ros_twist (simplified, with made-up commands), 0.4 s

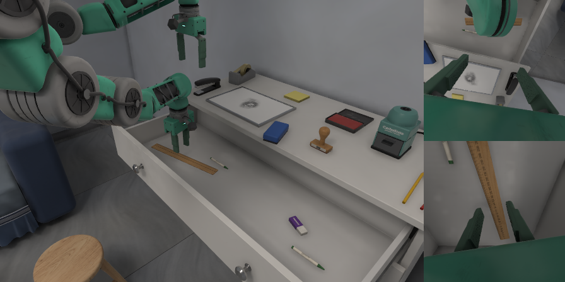R 457 97 48, 0 0 -100, -97 -25 0, 46. L 545 124 357, 0 0 -100, 0 100 0, 104. Camera -22 -666 648, 53 65 -54, 77 -64 -1

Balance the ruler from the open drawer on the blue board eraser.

right_twist: {linear: {x: 0.000, y: -0.002, z: -0.086}, angular: {x: 0.00, y: 0.00, z: 0.00}}
right_gripper: {position: 0.046}
left_twist: {linear: {x: 0.000, y: 0.000, z: 0.000}, angular: {x: 0.00, y: 0.00, z: 0.00}}
left_gripper: {position: 0.104}
